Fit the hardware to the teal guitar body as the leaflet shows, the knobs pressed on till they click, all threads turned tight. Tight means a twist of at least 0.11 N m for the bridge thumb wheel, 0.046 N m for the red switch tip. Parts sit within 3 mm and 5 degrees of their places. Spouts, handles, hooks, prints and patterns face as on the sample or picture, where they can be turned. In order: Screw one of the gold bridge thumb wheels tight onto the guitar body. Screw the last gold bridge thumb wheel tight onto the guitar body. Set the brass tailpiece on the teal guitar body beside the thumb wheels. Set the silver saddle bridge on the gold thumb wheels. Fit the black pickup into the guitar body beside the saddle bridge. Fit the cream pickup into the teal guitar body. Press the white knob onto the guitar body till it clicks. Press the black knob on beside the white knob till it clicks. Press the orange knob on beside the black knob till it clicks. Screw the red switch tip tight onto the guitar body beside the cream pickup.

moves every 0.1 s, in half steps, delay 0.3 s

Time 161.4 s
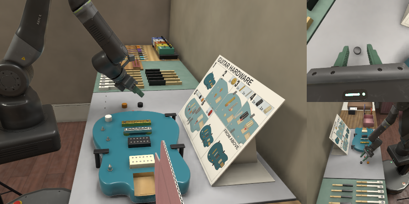C526 R485612501553575540561499421043e427477462

hold
hold
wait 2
R499498498500502500500
hold
R498498499500500500500
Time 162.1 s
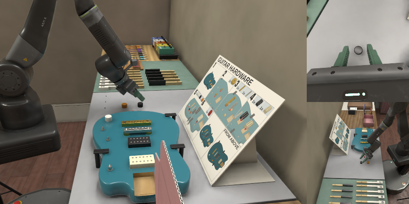C526 R486616501551577539560500420043e433480465

hold
hold
R505518505
R510538509
R511542507
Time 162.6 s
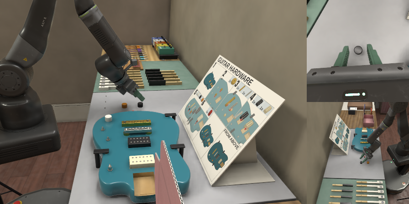C526 R486616501551577538560500420043e432480465

R504532501500500500460
R498518499500500500460
R496506499501500498460
R498500499502500499465
hold
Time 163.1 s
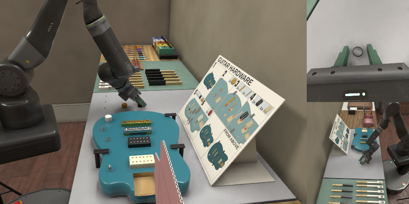C526 R488624502551577538560500420043e442486465

R498500499
hold
hold
hold
R499466498502498494500
R498430493501498488500
